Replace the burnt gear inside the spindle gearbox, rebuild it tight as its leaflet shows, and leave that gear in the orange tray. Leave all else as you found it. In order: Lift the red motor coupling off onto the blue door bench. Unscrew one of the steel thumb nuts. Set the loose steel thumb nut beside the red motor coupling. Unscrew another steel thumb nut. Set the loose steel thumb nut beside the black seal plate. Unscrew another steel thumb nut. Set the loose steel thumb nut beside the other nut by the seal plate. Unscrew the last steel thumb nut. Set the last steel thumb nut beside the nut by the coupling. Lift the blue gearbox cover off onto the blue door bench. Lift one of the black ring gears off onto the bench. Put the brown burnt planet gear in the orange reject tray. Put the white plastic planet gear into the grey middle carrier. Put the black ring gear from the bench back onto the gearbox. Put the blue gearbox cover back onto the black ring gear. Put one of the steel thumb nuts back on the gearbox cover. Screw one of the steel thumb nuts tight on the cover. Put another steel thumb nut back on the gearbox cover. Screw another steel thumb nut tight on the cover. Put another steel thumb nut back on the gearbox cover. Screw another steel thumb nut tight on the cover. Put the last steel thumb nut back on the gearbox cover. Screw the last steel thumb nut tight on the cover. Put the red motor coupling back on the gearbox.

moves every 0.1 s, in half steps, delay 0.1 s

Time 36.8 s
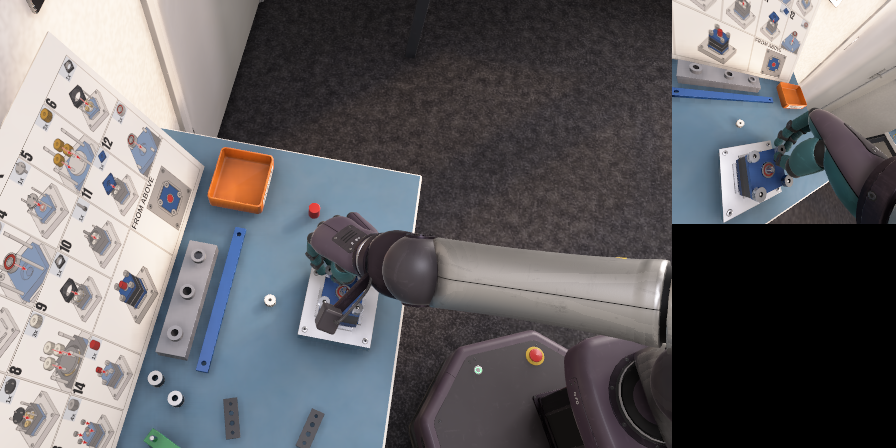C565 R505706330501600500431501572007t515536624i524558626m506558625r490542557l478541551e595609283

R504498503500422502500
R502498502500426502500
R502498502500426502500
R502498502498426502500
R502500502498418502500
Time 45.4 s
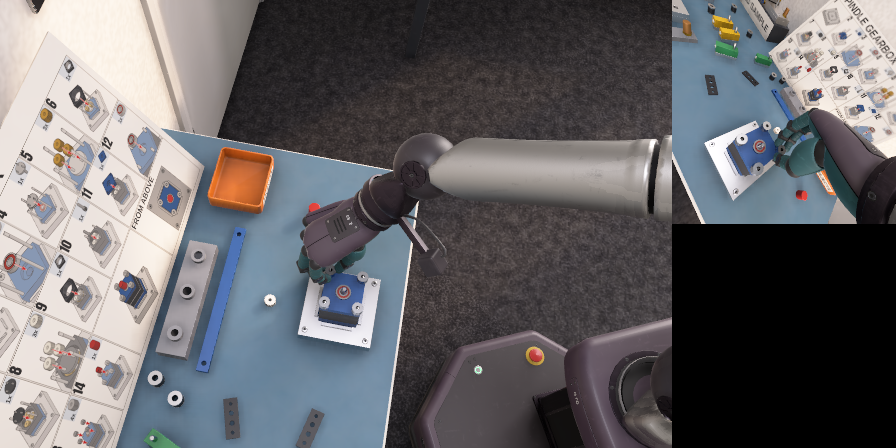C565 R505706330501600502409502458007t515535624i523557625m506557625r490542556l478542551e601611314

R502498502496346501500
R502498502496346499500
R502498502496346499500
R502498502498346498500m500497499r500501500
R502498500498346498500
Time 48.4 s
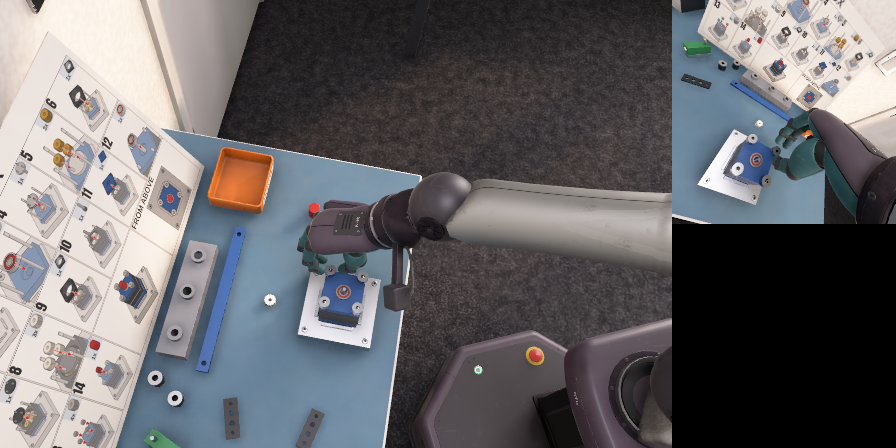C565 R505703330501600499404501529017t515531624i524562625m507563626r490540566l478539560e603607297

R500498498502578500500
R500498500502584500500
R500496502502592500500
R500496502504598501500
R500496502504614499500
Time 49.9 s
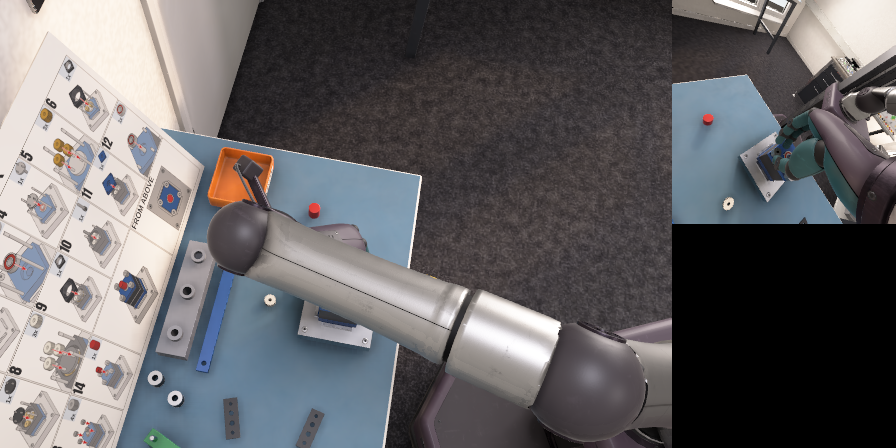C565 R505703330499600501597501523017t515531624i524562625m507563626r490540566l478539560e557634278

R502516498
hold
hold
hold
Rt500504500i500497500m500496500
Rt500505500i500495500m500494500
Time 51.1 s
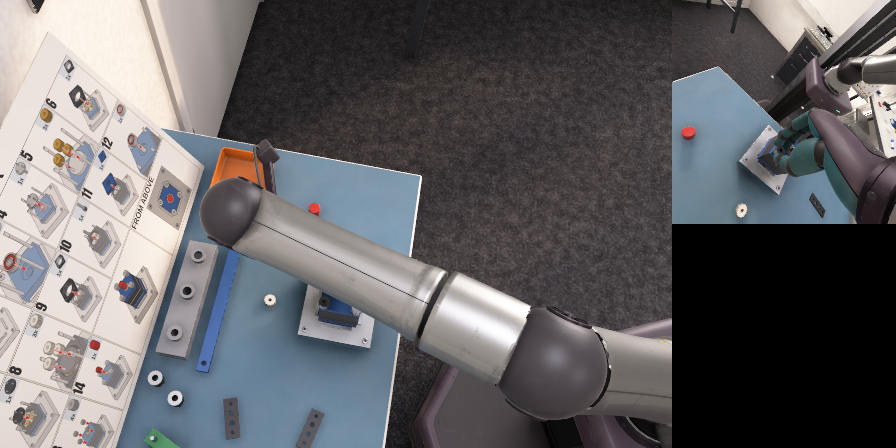C565 R505706330500600500600500501009t515534625i524558626m507558626r490540566l479539559e552640283

R502500500500414500500t501506498r500500497l500500497
R502500498500372500500r500500497
R504498499502352500500r500500497l500500498
R504498499502346500500t499507498i500497499r500500497l500501498
R504498501502344500500i500496499
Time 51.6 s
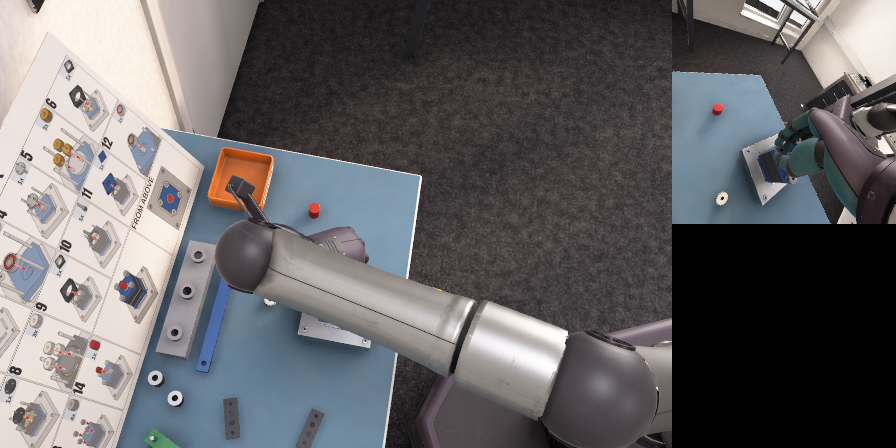C565 R505706330500600499583501555008t516535624i523558625m506557625r490540561l479539555e560631275

R504498501502342500500t499508497r500501497l501501498
R504500501502342500500l500501498e630416532
R504500499502344500500r500501498
R504500499502348500500t499508498r500501498
R504498499502366502500
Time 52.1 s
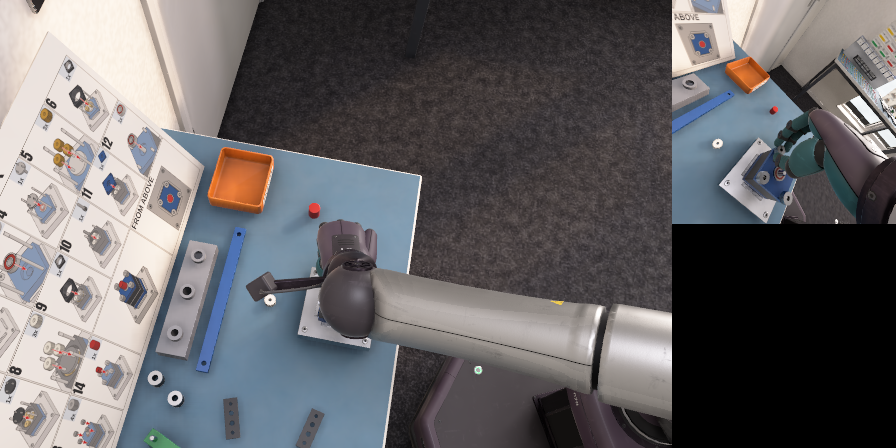C565 R505706330501600499487501599007t516535624i524557625m506557625r490541558l478541552e585614276

R504498501500388502500
R504500501500408502500t498507498i499496498m501497499r499501499l500501499
R502500502500418502500
R502500502500422502500
R502498502500424502500
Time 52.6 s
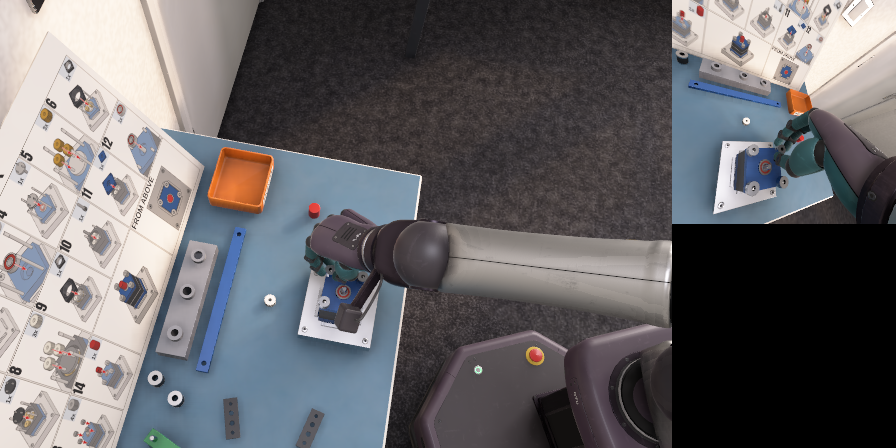C565 R505706330501600500420501560007t515536624i524558625m506558625r490542556l478542551e599608288

R502498502500424502500
R502498502499424504500
R502498500498416502500
R502498500498404502500
R500498500496392501500
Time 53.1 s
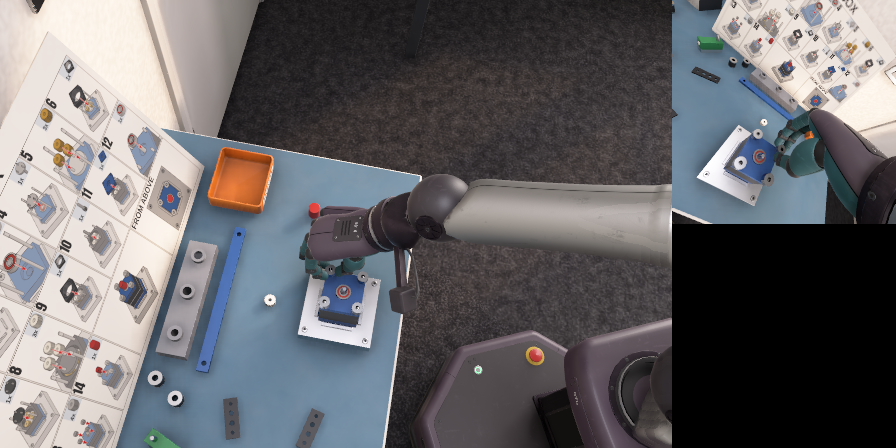C565 R505706330501600501400501509007t515536624i524558625m507558625r490543556l478542551e603608303

R500498500495376503500
R500498500495360503500
R500498500496350501500
R502498500496346499500
R502498502496344499500
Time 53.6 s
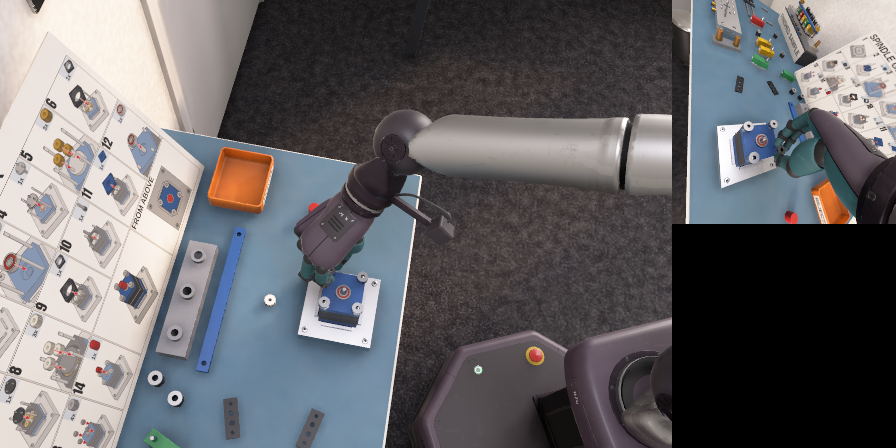C565 R505706330500600501430501428007t514535624i524557625m507558625r490543556l478542551e597617324

R502498502496344499500
R502500502498344498500
R502500500498348498500t501508498i499497499
R502498500500374498500
R502498500501404496500
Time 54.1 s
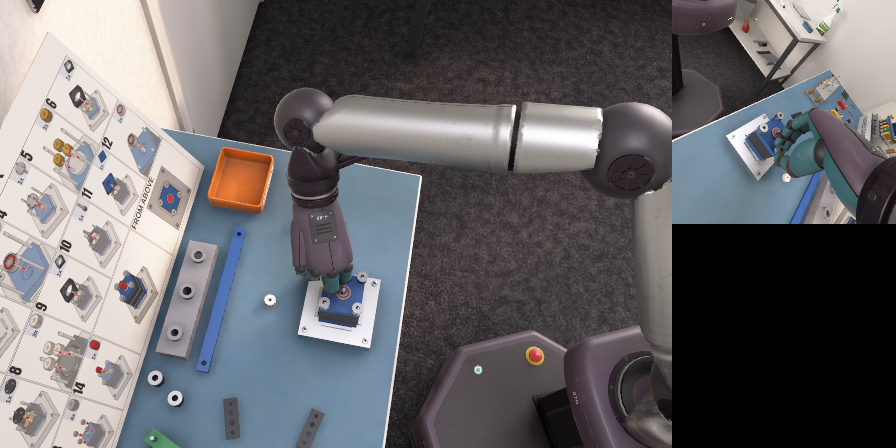C565 R505706330499600500533501406007t514535624i524557625m507558625r490543556l478542551e576635336

R504498501501428496500
R502498498500438498500
R502500498500442498500t501506498i499498499e471510474
R502498498500452498500t501505499r500500501l501499501e472492454
R504494499500470498500e476482446
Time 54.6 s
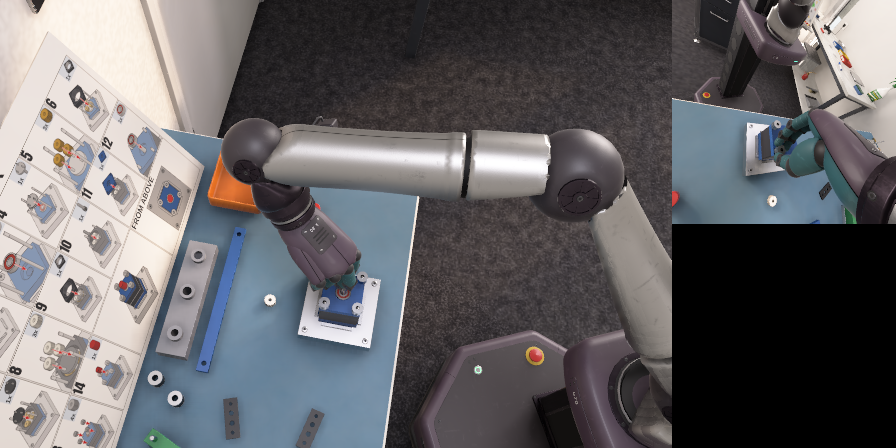C565 R505706330500600499579500439007t514535624i524557625m507558625r490543556l478542551e566641332

R504492499502486500500i499498500m499497499r500500502l501499502
R504492501t501506498e493488472
Re495494485
hold
R502498498500500500500
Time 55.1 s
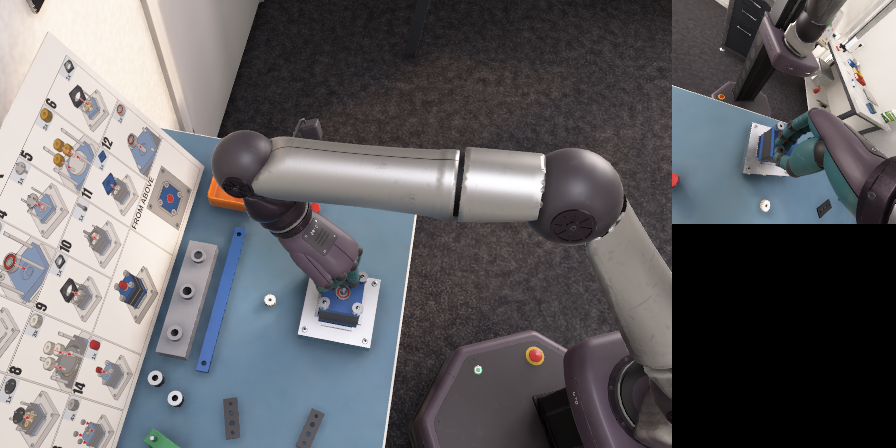C565 R505705330500600500587500450008t515535624i523558625m506558625r490542558l478541553e564638325

hold
hold
hold
R502498498
Ri500497499
hold
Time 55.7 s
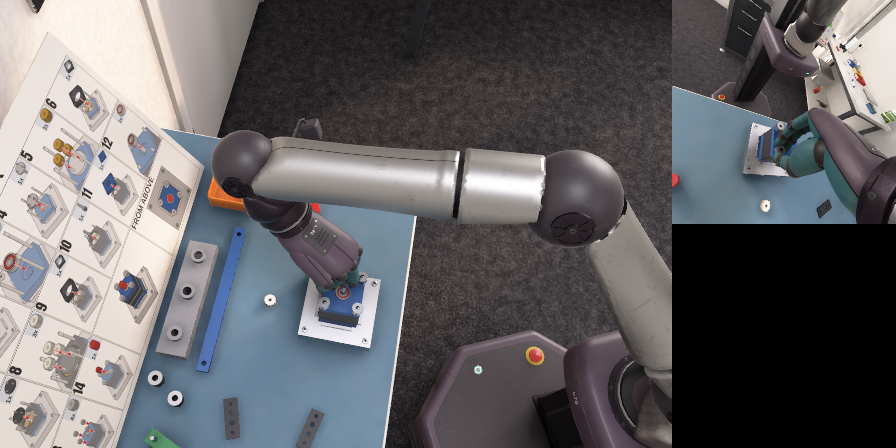C565 R505705330500600500587500450008t515535624i523558625m506558625r490542558l478541553e563638324

hold
R505496497l500500499e487486461
R504486499500502500500t500506498r500500499e484480438
R503480505500518500500e495484464
R504478513500534500500t500507498i499497499m500497499e506494501
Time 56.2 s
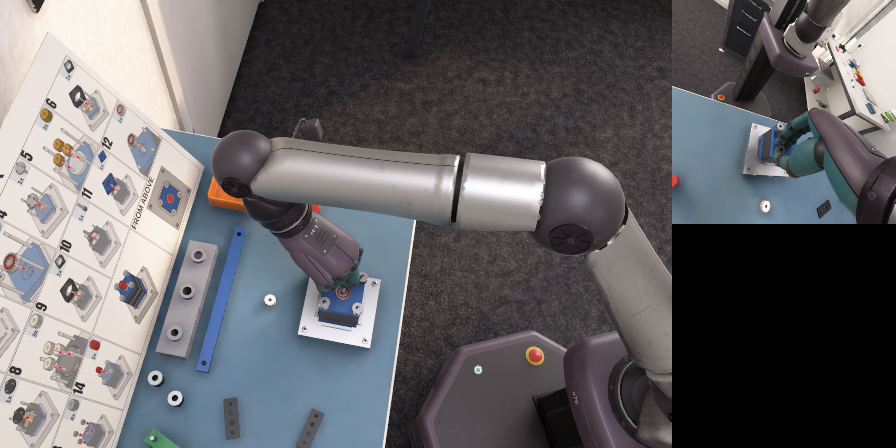C565 R505705330500600500587500450008t515535624i524558625m506558625r490542558l478541552e562637320

R504480519500548500500e516498524
R505486525500562500500i499496498m500496498
R508490532500586500500r500501499l500501499
R510494541500606500500
R511496545500620500500t500507498
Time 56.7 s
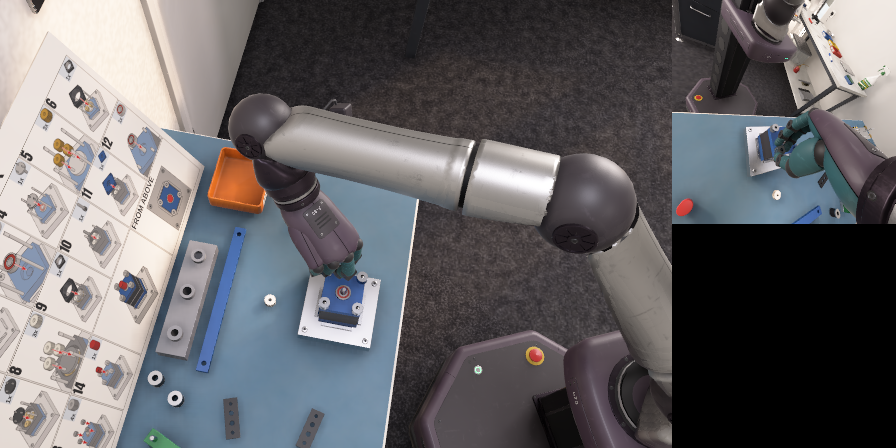C565 R505702334500600500564500423007t515535624i523558625m506558625r490542557l478541552e565635322

R511496547500626502500
R511498547500630502500
R511498547500630502500
R511498549500630500500
R511500549500630500500
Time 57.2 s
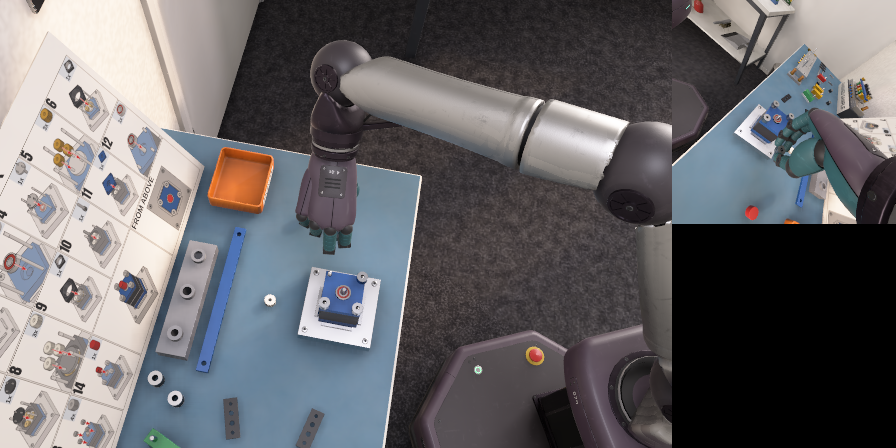C565 R507701344500600500481500402007t515535624i524557625m506557625r490543556l478542551e579626325

R511504549500630502500
R511520545502622502500
R511552539502604502500
R509586528502576500500
R507610516502544500500e482510507
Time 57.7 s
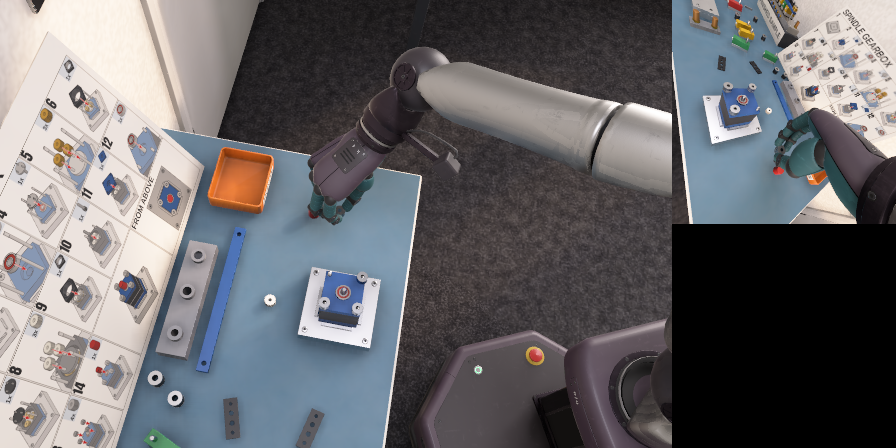C565 R509704353500600499412500452007t515535624i524557625m506557625r490543556l478542551e591616317

R505614507502520500500
R504602501
R504578499
R502550498
R503528496
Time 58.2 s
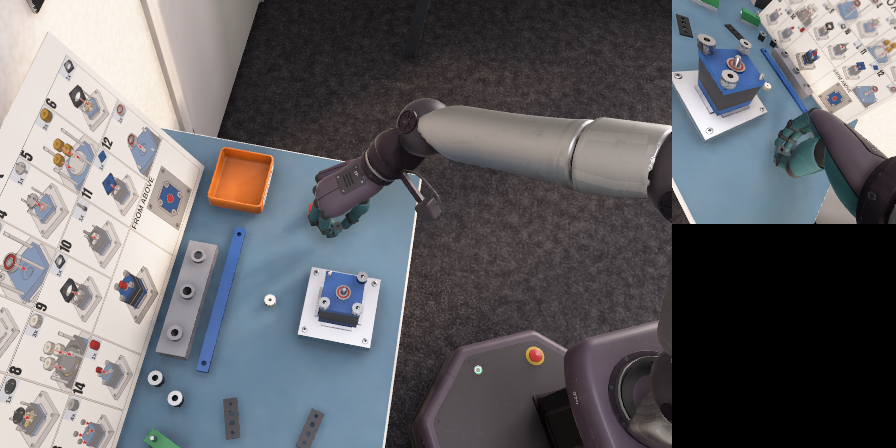C565 R509725356500600499405500470007t515535624i524557625m506557625r490543556l478542551e586620321

R502512498
Rt500505499i499498500m500498499
Rt500501500i500499500m500499500
Rt500498500i500502500m500502500
Rt500497500i500503500m500503500
Rm500503500
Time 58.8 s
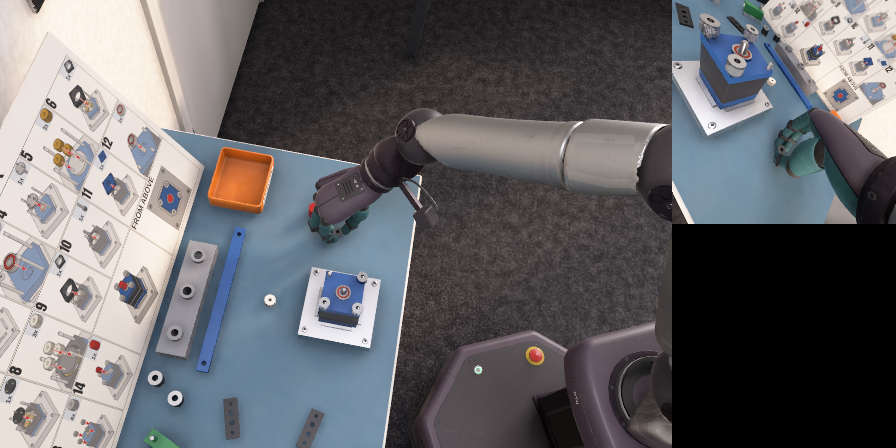C565 R509729355500600500405500469009t515534624i524558625m506558625r490543556l478542551e585621323

Rt500498500i500502500
Rm500502500r500499502l500499501
Rm500502500r500498504l501498503
Ri500501500r500499504l501498506
Rr500500504l500500504
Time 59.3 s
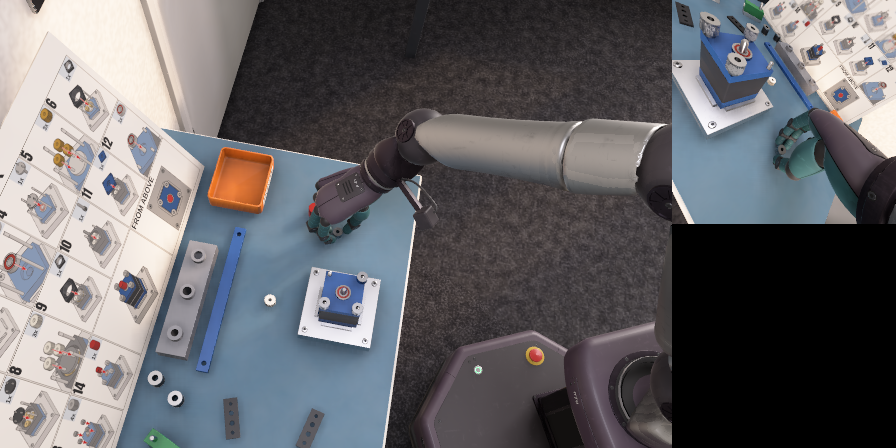C565 R509729355500600500405500469015t514532624i524561625m506562625r490542559l478540553e585621323

Rr500500504l500500502
Rr500500503l500500502
hold
Rt501499500r500500502
Rl501500501
R502484498r500499501l501500501
R502466498r500499501
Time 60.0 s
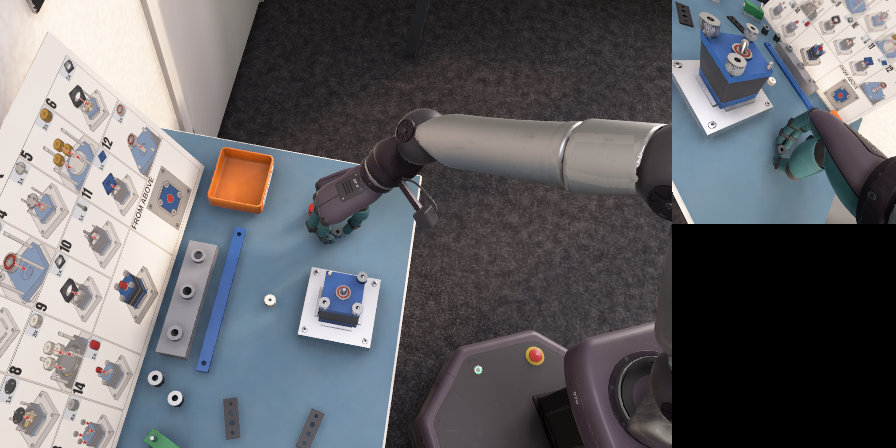C565 R509729355500600500405500469016t515531624i524562625m506563625r490542565l478540558e585621323

R500434498l500499501
R502408498500502500500
R503384495500512500500
R504376489500526500500
R504396478500554500500
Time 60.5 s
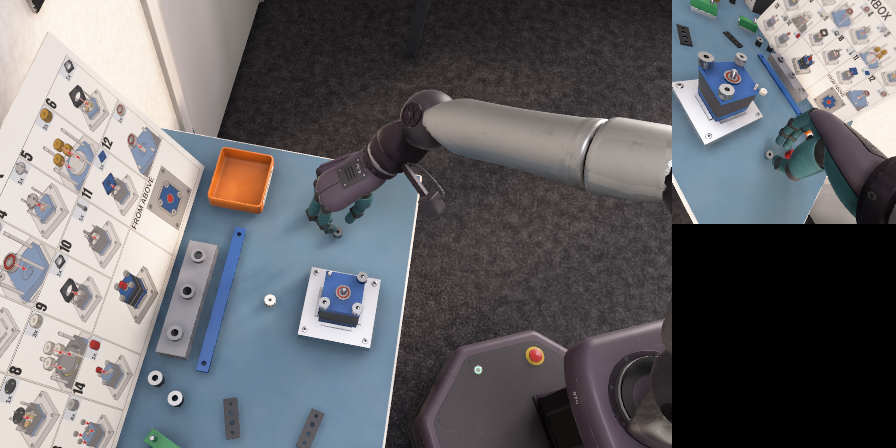C565 R509716355500600500404500471017t515531624i523562625m506563625r490541566l478539559e589616317

R507432467500580500500
R508464461500594500500
R507484463500592500500
R505492466500584500500
R504496470500578500500
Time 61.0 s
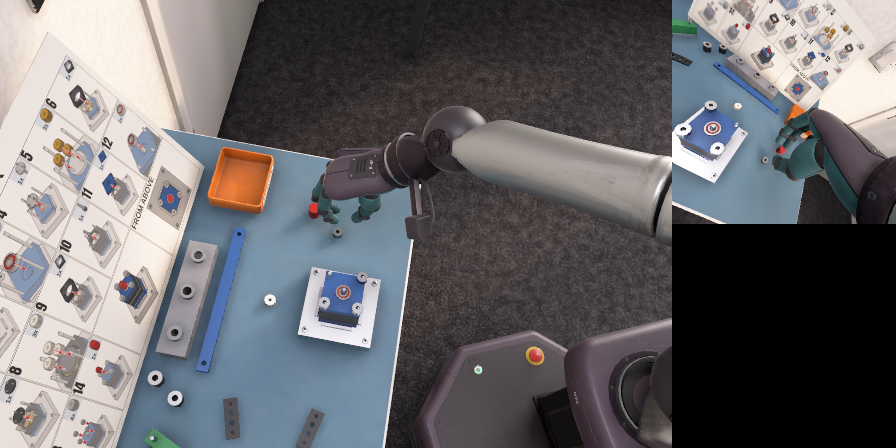C565 R510702349501600500402501521017t515531624i523562625m506563625r490541566l478539559e599608299

R502498470502576500500
R504498470502576500500
R504498470502576500500
R504498468502584500500e461520400
R505498464502596500500
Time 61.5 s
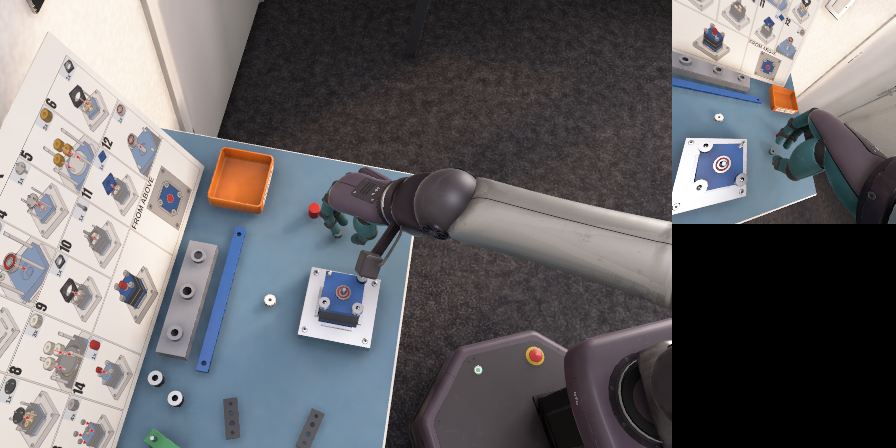C565 R511702343500600499428501569017t515531624i523562625m506563625r490541566l478539559e598608284

R506496458502610498500
R507494454504620499500
R507496453502628498500
R508498451502630498500
R508500449500630498500
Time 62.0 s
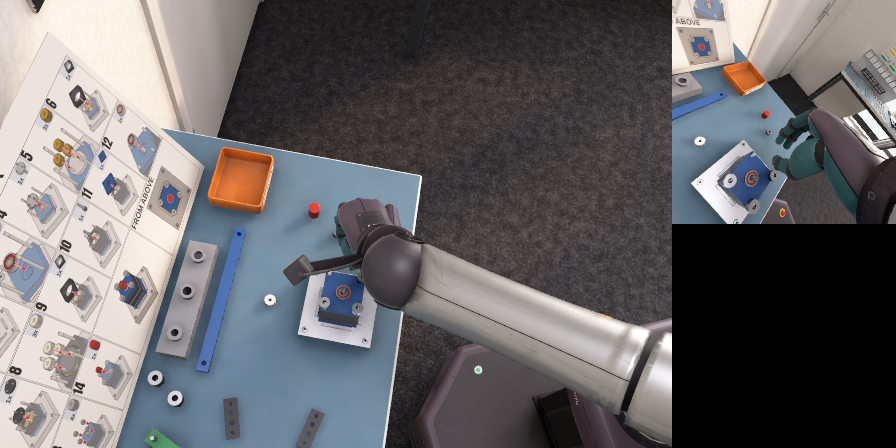C565 R512702335499600499495501600017t515531624i523562625m506563625r490541566l478539559e585617261

R509502447500630498500
R509502447498630498500
R508502449498632498500
R508502449496632497500
R508504449496630497500
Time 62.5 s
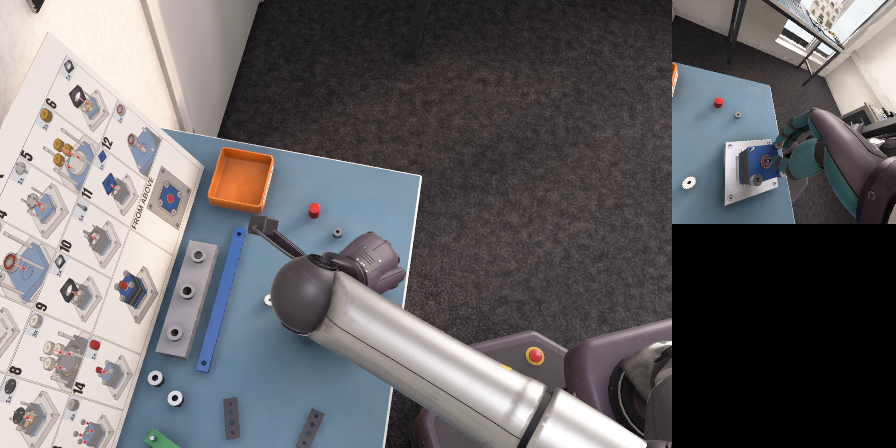C565 R513701324498600501577501564017t515531624i523562625m506563625r490541566l478539559e566633254

R507502456496610497500
R505502473496572497500
R503500486
hold
hold
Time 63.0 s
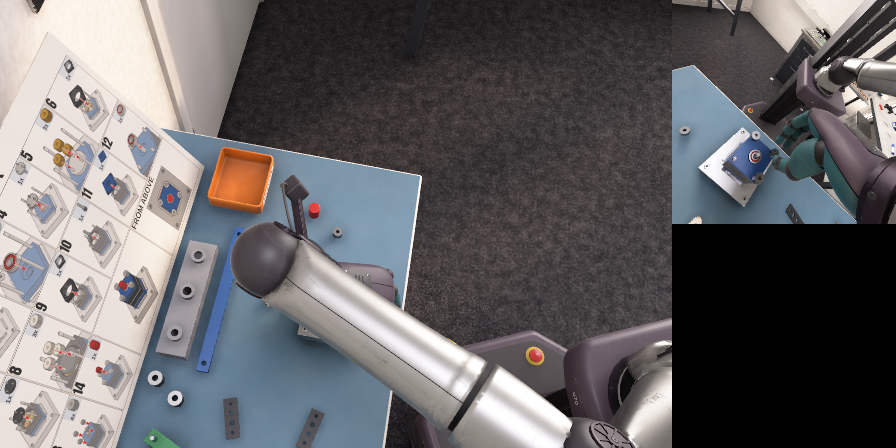C565 R514701316500600501600500502017t515531624i523562625m506563625r490541566l478539559e556641259

hold
hold
hold
R502500502
hold
hold
R502500502
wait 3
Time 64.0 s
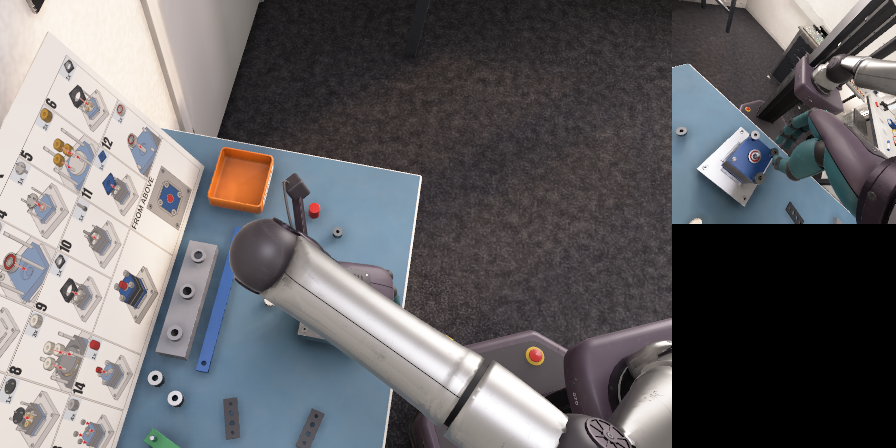C565 R514702316500600500600500501017t515531624i523562625m506563625r490541566l478539559e556642260

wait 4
R502512500500502500500
R502524500
R502530500
R502524500
R502514500
hold
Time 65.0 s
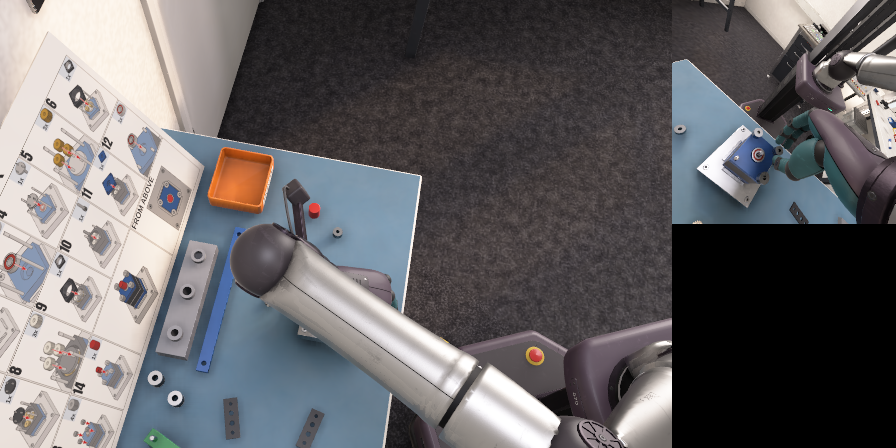C565 R514706316500600500600500500017t515531624i523562625m506563625r490541566l478539559e555643259

hold
hold
R502500500498500502500t500504500i500496500m500495500
R502500500498492502500
R502500500500452502500t500504500m500495500
R502500500500404500500t500504500i500501500m500495500
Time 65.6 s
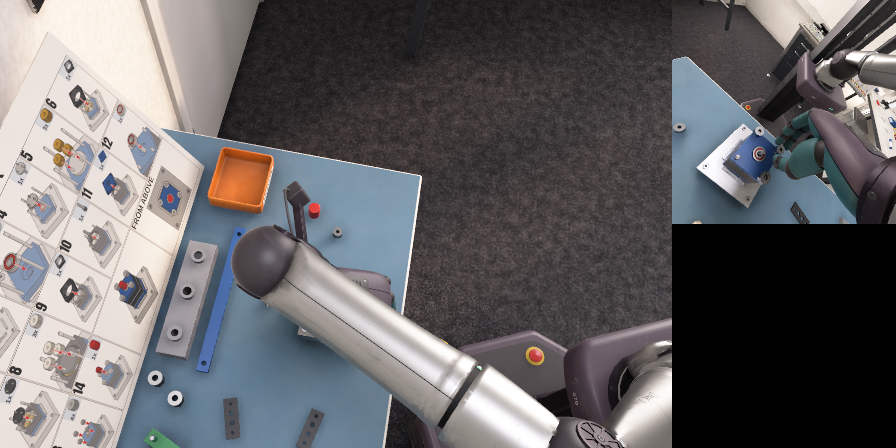C565 R514707316500600500600500501012t515533624i524560625m506559625r490541566l478539559e555643259

R502500498500368500500t500501500i500499500m500499500
R502498500502350500500t500505498i499497499m500498498r500500499l501500499
R502498500502344500500t500508497i499496499m500498498r500500497l501501497
R502498502502344500500
R502498502502344500500t500508498i500496499m500497499r500500497
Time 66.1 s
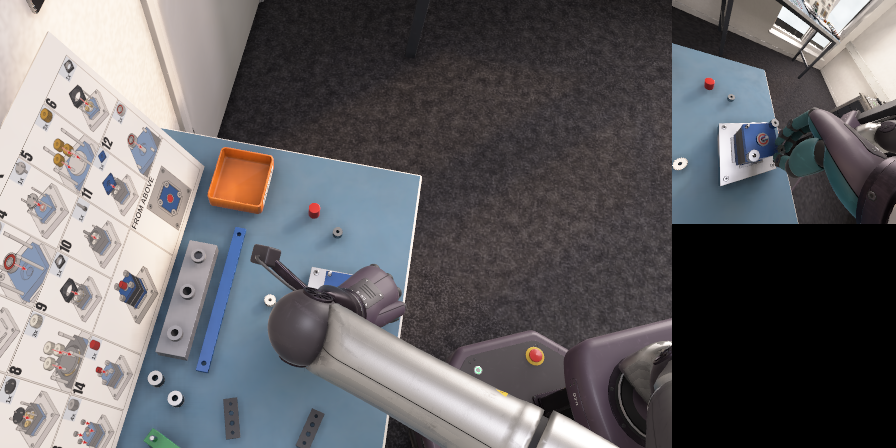C565 R514707316499600499567501575008t516535624i523559625m506557625r490540565l479539558e571632249

R502498502502344500500r500500497l501500498
R502498500502344502500l500500498
R502500500502348502500r500500497l500500498
R502500498502368502500r500500497l500500498
R502498498502392502500
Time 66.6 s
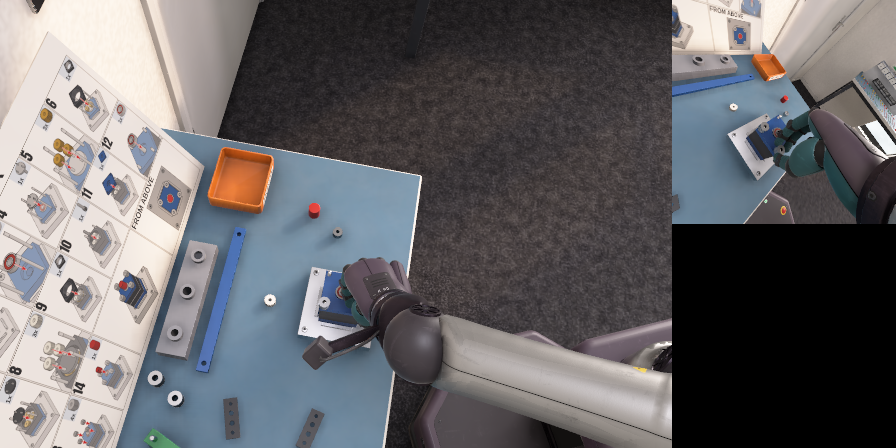C565 R515707316501600499463502593007t515535624i524558625m506556625r490540560l479540555e598612260

R500498500500412502500r500501497l500501498
R500498500500420502500
R500498500500428502500
R502498500501434504500r500501499l500501499
R502498500502438502500
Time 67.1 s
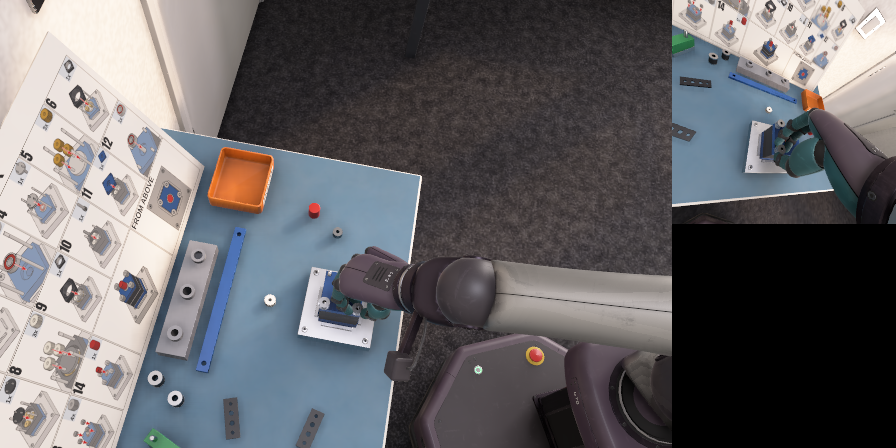C565 R515707316501600499413501550007t515536624i524559625m506557625r490541557l478541552e609606281

R502498502500440502500
R500498500500438502500i499496499r499501499
R500498500500432502500
R500498500500422502500
R500498500500414502500
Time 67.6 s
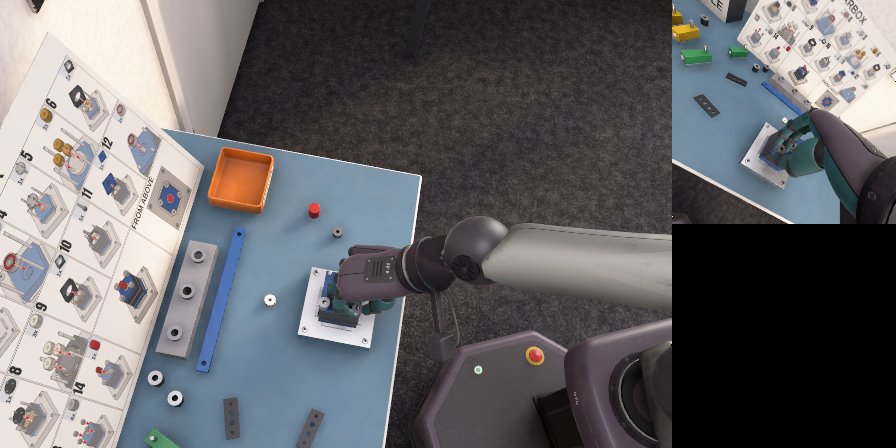C565 R515707316501600500400501508007t515536624i524559625m506557625r490542556l478542551e609606288

R500498500500400502500
R500498500500378502500
R500498500500360502500
R500498500498350502500
R502498502498346502500
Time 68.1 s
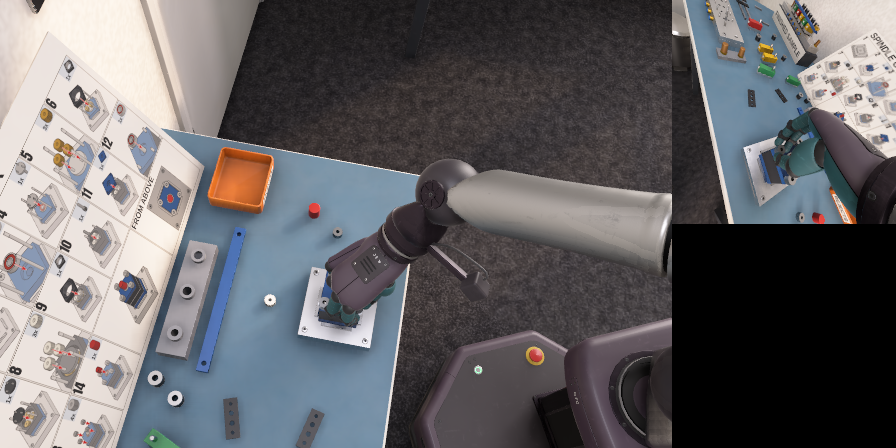C565 R515707316501600501422501438007t515535624i524558625m506557625r490543556l478542551e597609296

R502498502498346502500e394556550
R502498500498344500500
R502498500500344500500
R502500500500344498500
R502498500500344498500
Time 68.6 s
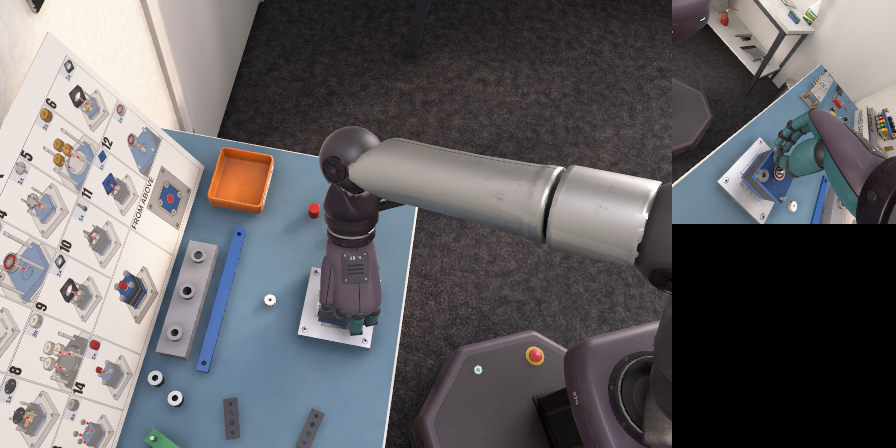C565 R514707317499600500519500402007t515535624i524558625m506557625r490543556l478542551e577619306

R502498500500366498500
R502498500500412498500e476520499
R502498500502454498500t500504499i499498500m500499500
R502498500502482500500t500501500i500499500m500499500
R502490500502502500500t500498500i500502500m500502500
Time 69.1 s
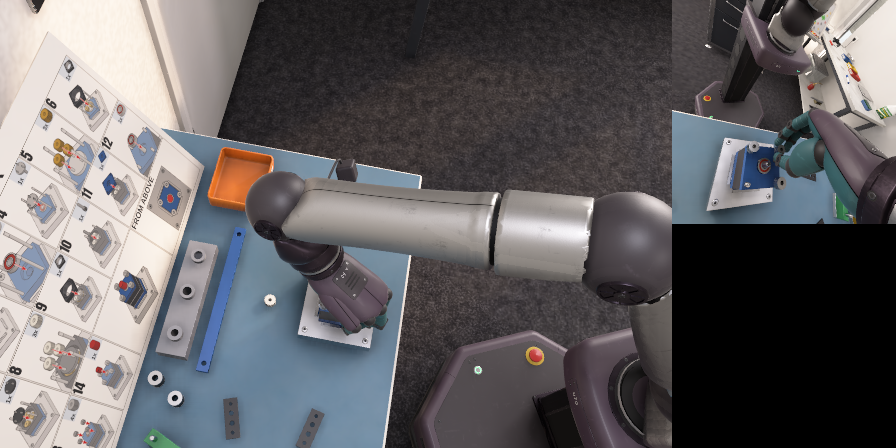C565 R514707316500600499585500447007t515535624i524558625m506557625r490543556l478542551e568625306

R502478500500528500500t500496500i500504500m500504500
R502472500500564500500
R502478500500602500500t500498500i500502500
R502488500500632500500m500502500r500498503l500500502
R502496500498648500500r500498506l500500503
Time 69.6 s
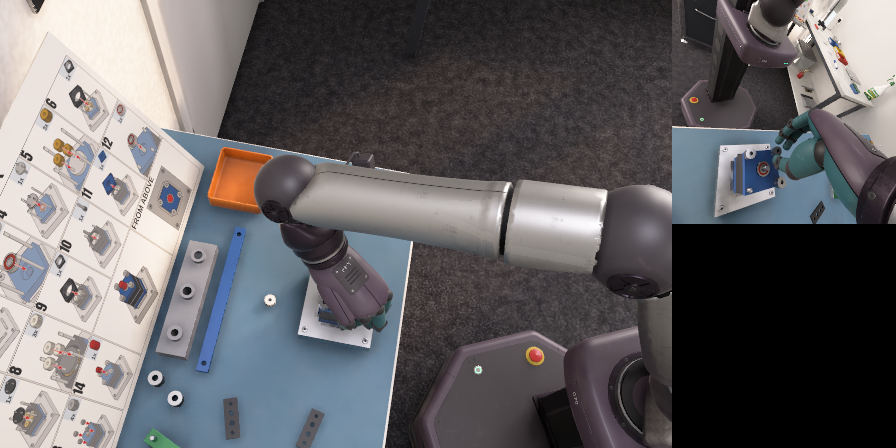C565 R514703317500600500568500427015t515531624i524562626m506561625r490543556l478542551e571623307

R502498500498656500500r500499505l500499503
R502498500498658500500m501501500r500500503l501498505
R502498500500658502500r500500502l501499503
R502498500500660502500r500500502l500500503
R502498500500658502500r500500502l500500502
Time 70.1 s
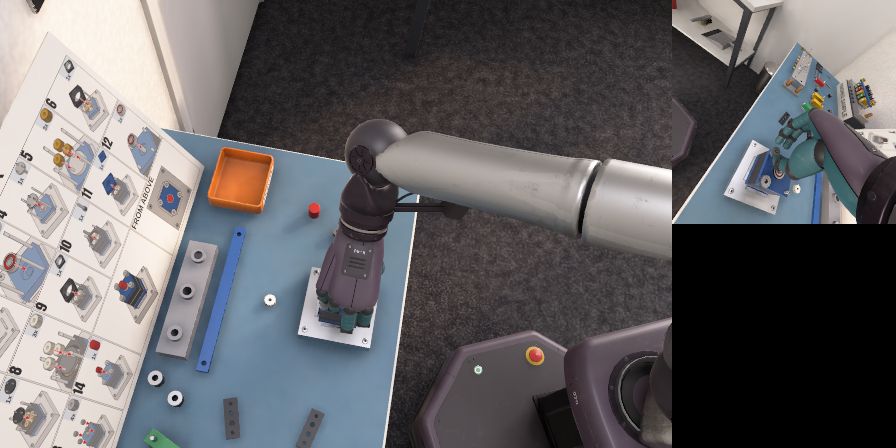C565 R514703316501600500469500405016t515531624i524562626m506563625r490541562l478540557e587613304

R504498501500652502500r500500502
R504498501500640502500r500500502
R504496501500614502500r500500502
R502498500502590502500l501499501
R502498500502574502500
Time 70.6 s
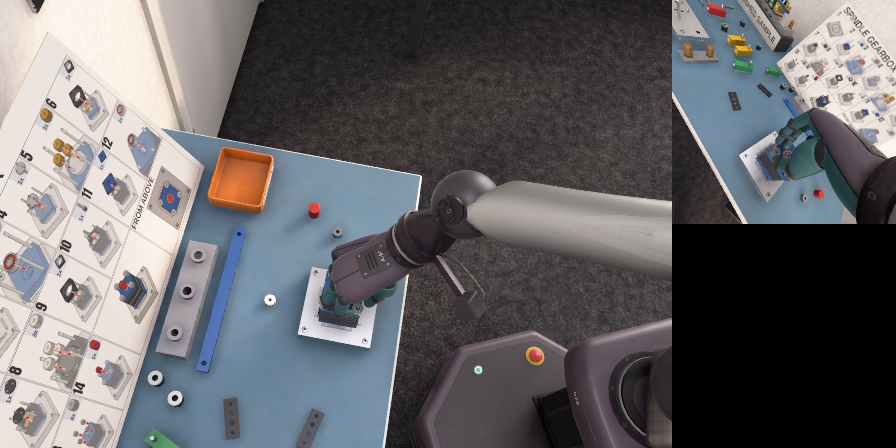C565 R514703316501600499403501478017t515531624i524562626m507563625r490541565l478540559e607606292

R500498500502566500500
R500498500502562500500
R500498498500560500500
R500498498500560502500
R500498500500562502500
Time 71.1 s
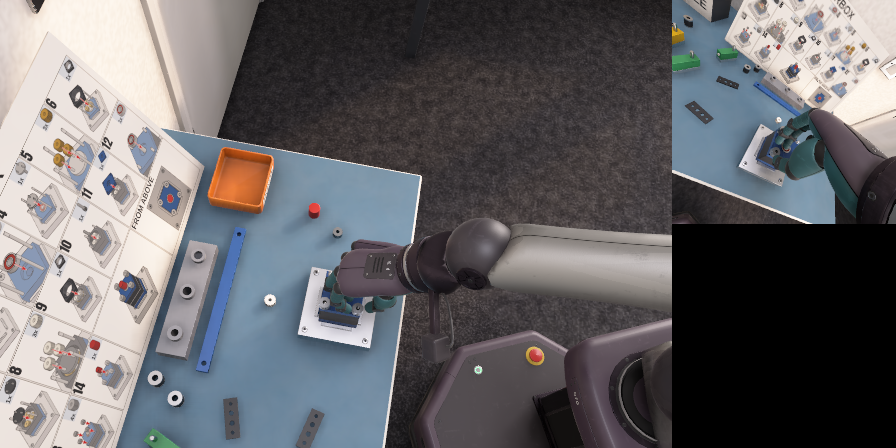C565 R515703316501600499403501526017t515531624i524562626m507563625r490541566l479539560e612605287

R498498502502562502500
R500498502502564500500
R500498502502578500500e470506466
R499498504502592500500
R500498502502610500500
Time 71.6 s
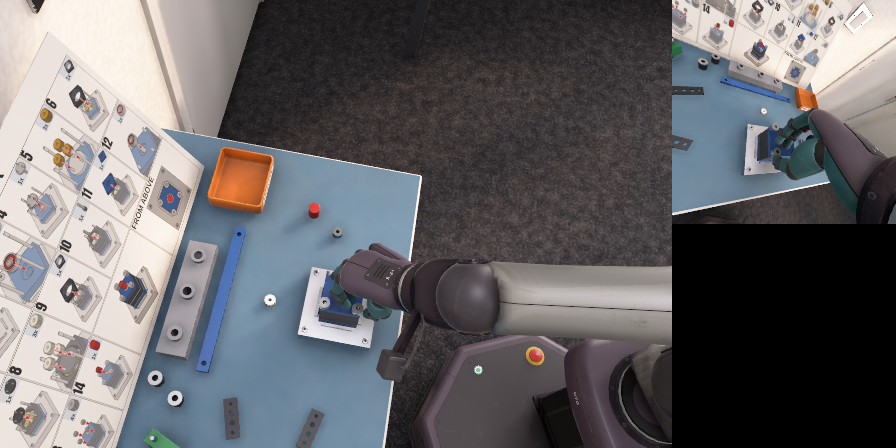C565 R514703316500600499424501565017t515531624i524562626m507563625r490541566l479539560e611605284

R499496504502628500500
R500498502502644500500
R502498500500652498500
R502500498500656498500
R502502498498656498500
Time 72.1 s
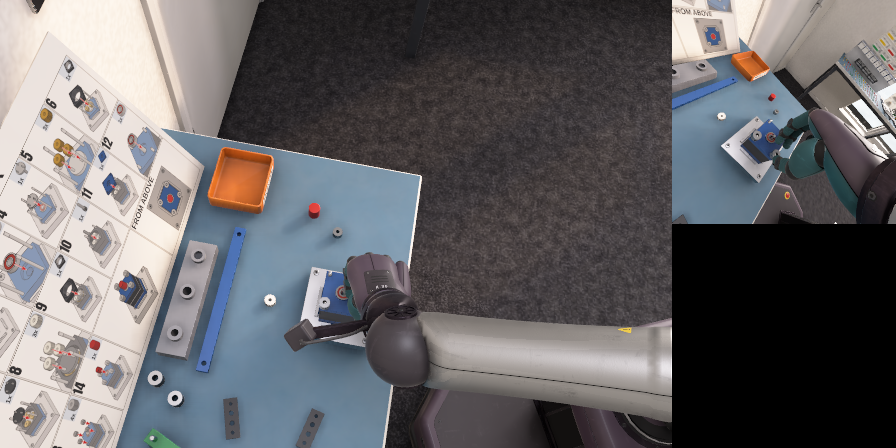C565 R514703317499600500504500600017t515531624i524562626m507563625r490541566l479539560e593611270

R501504496498658498500
R500504498496658499500
R500506498496650499500
R502518500496624499500
R502526500496594499500
